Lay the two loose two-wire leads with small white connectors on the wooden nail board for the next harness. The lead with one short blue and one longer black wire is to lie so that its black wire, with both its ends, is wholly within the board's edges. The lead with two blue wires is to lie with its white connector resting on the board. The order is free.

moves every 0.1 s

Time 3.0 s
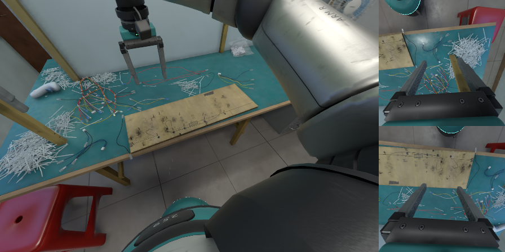C554 R469564343500600500407500464080e531515322 L383562302500600500407500464080e387512235

L500500500500500500460
R505497506 L503505500500502500460
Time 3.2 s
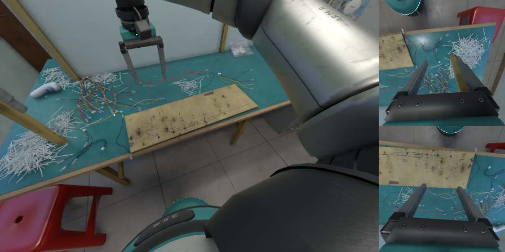C554 R469564343500600500407500464080e531515322 L383562302500600500407500464070e387512235

R514493515 L508514501501504500460
R523488524 L514524503501507500460
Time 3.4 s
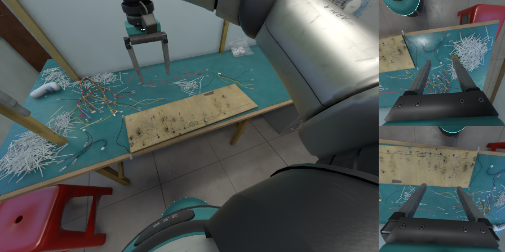C554 R471563346500600500407500464080e533514322 L384565302500600500406500467057e387513235

R529484531 L519532504502510500500
R532483535 L522537504502512500500
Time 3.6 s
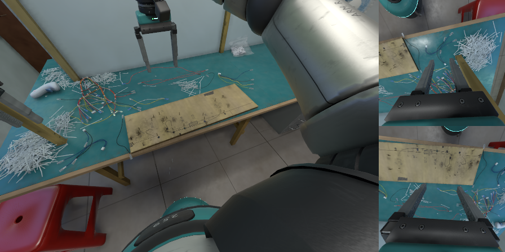C554 R480558355500600500407500464080e536513322 L390574303500600502403501476034e387516234

R533483536 L524539504502513500500
R529485532 L524539505502513500500
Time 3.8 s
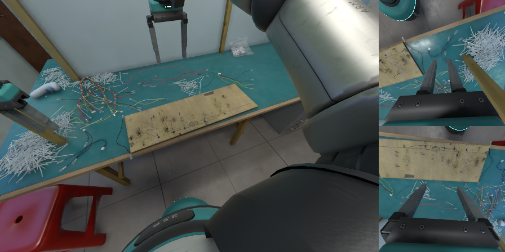C554 R487555363500600500407499464080e537512322 L395583304500600503401501486026e386519235

R524487526 L524539504503512501500e500511503
R515492516 L524540504503512500500e501511505
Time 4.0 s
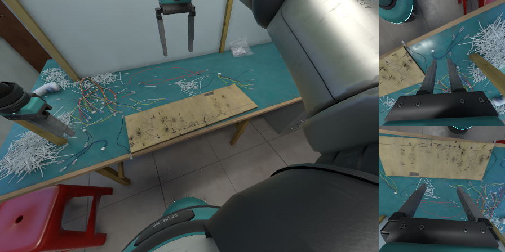C554 R492553368499600500407499464080e537511321 L401592305500600505400500495026e386523236

R506497507 L524540504502513500500e502512509
L521541504502512500500
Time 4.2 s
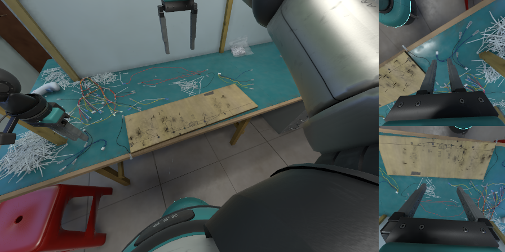C554 R492552368500600500407499464080e537510321 L404598306500600506400500503026e387525238

L517539505502511500500
L511533503502508500500
